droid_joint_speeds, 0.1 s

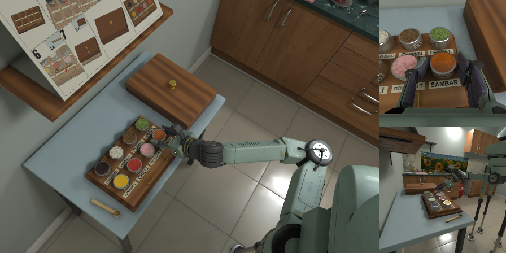R joints 106 85 -87 135 -135 62 58, 679 -282 824, 76 -28 -58, -34 -94 0, 59. Torso joints 542. Base. Camera 535 190 1775, 5 -50 -86, -94 -32 13

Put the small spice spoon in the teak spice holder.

[-0.01, 0.04, 0.06, 0.00, 0.07, 0.02, -0.01, 0.45, 0.001, 0.000, 0.000, 0.00]
